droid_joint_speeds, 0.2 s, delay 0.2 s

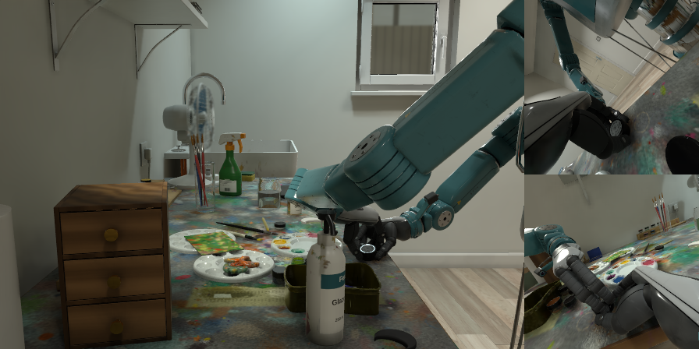R joints 55 16 -107 60 -132 -24 -97, 447 68 770, -24 87 -43, 96 29 5, 14, tips 18 24 125, 16 64 124, 5 41 63. L joints 43 26 -54 65 105 -68 -111, 448 78 785, 13 -40 -91, 44 84 -31, 28, tips 25 -27 124, 22 -73 126, 6 -67 126. Torso joints 333. Camera -105 931 1122, 71 -69 -17, -70 -72 0

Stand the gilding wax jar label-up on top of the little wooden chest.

[0.00, 0.00, 0.00, 0.01, 0.00, 0.00, 0.01, 1.00, 0.000, 0.000, 0.000, 0.000, 0.000, 0.000, 0.000, 0.000, 0.000, -0.26, 0.18, 0.11, 0.37, -0.03, 0.49, 0.64, 0.62, -0.003, 0.018, 0.000, 0.001, -0.015, -0.002, 0.000, -0.025, 0.000, 0.000]
